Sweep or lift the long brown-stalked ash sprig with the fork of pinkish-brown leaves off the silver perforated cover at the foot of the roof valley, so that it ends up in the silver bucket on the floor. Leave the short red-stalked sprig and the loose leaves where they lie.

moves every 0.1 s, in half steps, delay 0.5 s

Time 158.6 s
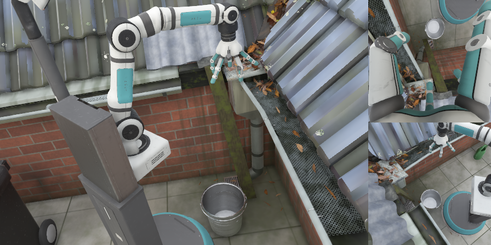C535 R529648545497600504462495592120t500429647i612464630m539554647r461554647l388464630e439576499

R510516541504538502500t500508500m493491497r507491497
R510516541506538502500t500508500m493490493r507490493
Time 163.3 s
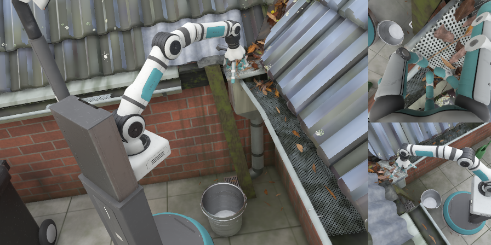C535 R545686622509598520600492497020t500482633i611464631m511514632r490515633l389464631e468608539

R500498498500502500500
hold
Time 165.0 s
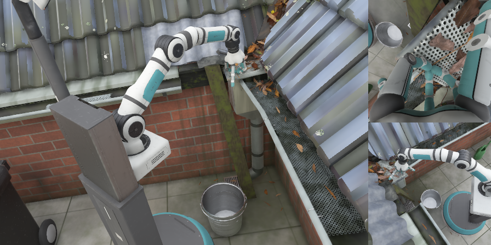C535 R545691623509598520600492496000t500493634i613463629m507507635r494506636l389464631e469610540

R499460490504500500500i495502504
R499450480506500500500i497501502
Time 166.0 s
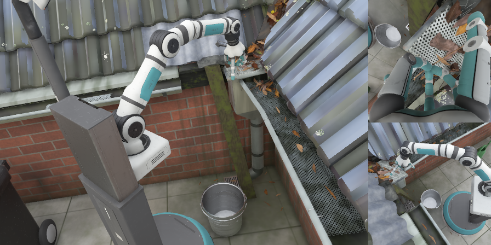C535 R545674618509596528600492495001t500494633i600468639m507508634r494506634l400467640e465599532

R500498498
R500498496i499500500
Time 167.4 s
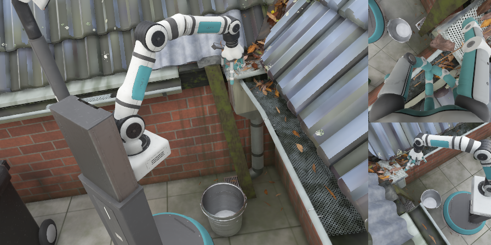C535 R536670585502598520599496511001t500494633i594470643m507508634r494506634l401467640e455585516

R478574431470476490500
R481580443473474489500
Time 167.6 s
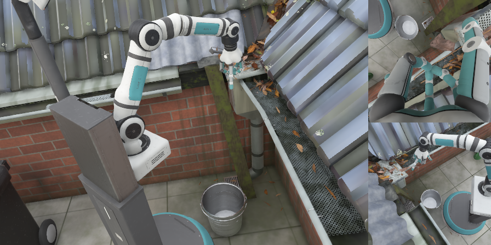C535 R532672574501599515598497519001t500494633i594470643m507508634r494506634l401467640e451582512

R483586451473474489500
R484590455473476489500
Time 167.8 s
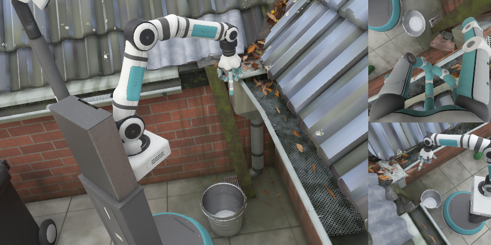C535 R530676567501600509597497526001t500494633i594470643m507508634r494506634l401467640e448580509

R486596459473476487500
R486602465475476485500
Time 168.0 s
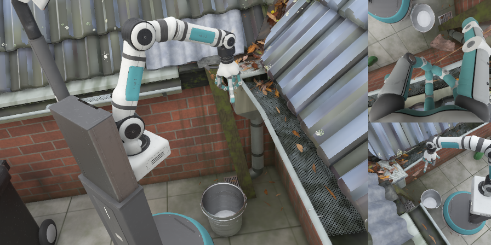C535 R528684559504600498594497534001t500494633i594470643m507508634r494506634l401467640e447580509

R487604471477478485500
R489606479479480485500
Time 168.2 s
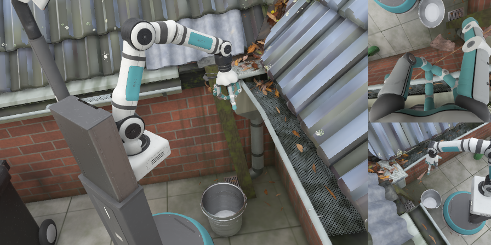C535 R526694553509599489590497544001t500494633i594470643m507508634r494506634l401467640e448580510

R493608488483482485500
R494610494485484483500
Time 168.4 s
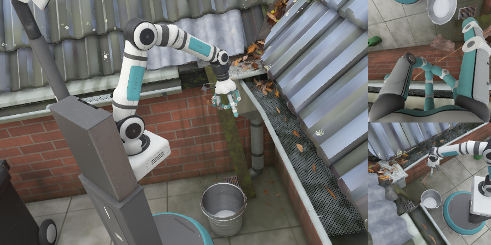C535 R525707548516596478584498554001t500494633i594470643m507508634r494506634l400467640e450582513

R496610500485484483500
R498610506487486485500
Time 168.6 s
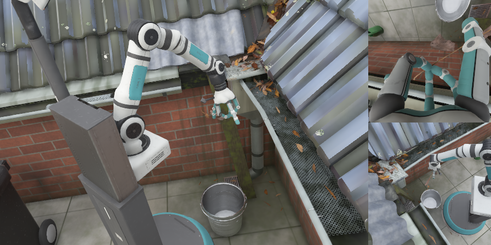C535 R524715545522594473581498559001t500494633i594470643m507508634r494506634l400467640e453585517

R498610508489486485500
R498610506489486485500
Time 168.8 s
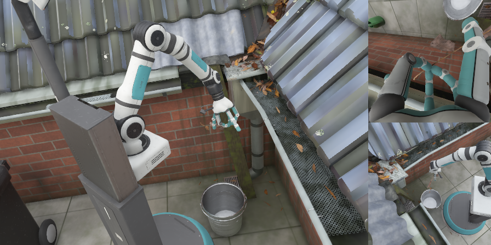C535 R523730544530590468575498566001t500494633i594470643m507508634r494506634l400467640e458590523

R498610506489486483500
R500610506491486483500
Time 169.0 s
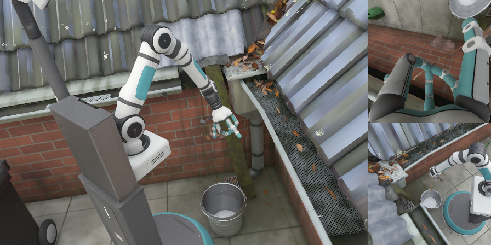C535 R523739544536587465572498569001t500494633i594470643m507508634r494506634l400467640e462597530

R500610508491486485500
R500608508489486485500
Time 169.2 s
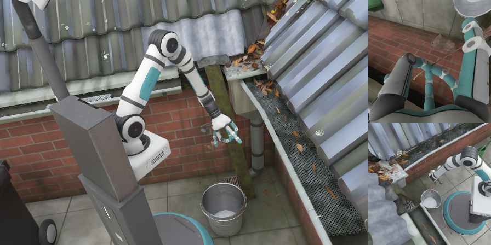C535 R523754545543582463568498574001t500494633i594470643m507508634r494506634l400467640e467606538

R498608506489486483500
R498610506489486483500
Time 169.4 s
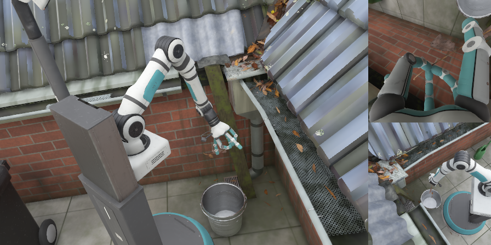C535 R523766546550578461564497577001t500494633i594470643m507508634r494506634l400467640e470617545

R500610506489486485500
R500610508489484485500t500505496
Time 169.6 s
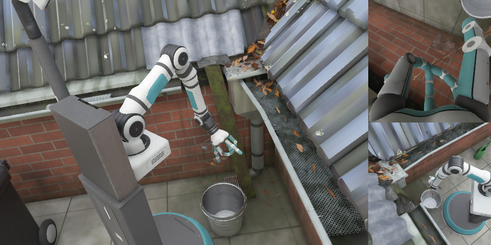C535 R523775546554575461561497579001t500494633i594470643m507508634r494506634l400467640e472629551

R498610506491486487500
R498610506493488488500
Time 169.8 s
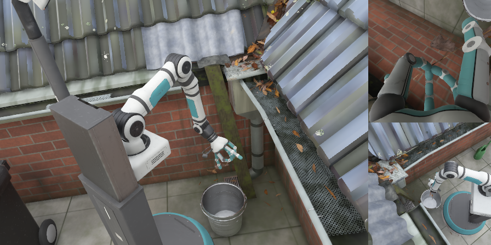C535 R523789547562568461556498583001t500494633i594470643m507508634r494506634l400467640e473643556

R500602504494492492500
R500592500
